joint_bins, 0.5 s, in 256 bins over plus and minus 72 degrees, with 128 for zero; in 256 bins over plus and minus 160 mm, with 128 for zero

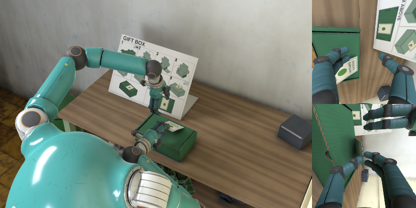R joints 53 24 -56 130 -40 -97 62, 495 -43 891, 98 -3 -21, 21 -1 98, 2, tips 0 -11 145, 12 8 146, -12 8 147. L joints 126 44 -93 85 93 -71 -114, 605 35 908, 27 -2 -96, 96 -4 27, 69, tips 0 44 146, 12 -42 147, -12 -42 147. Torso joints 396. Base. Camera -531 -625 2032, 65 39 -65, 52 -86 0

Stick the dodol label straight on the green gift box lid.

127 124 136 129 145 120 121 2 128 129 127 128 128 128 128 128 128 128 128 128 128 128 128 128 142 128 128 128 128 128 128 128 128 128 128 128 128 128
